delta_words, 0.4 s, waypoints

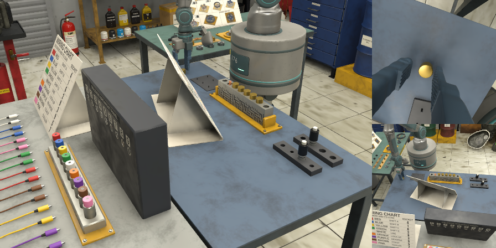R -14 696 1751, 1 100 0, 88 -1 48, 40. Base. Camera 726, -1 50 87, 100 2 0

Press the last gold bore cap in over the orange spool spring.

R left 1 down 9 near 1 tipaway 0 B500500500
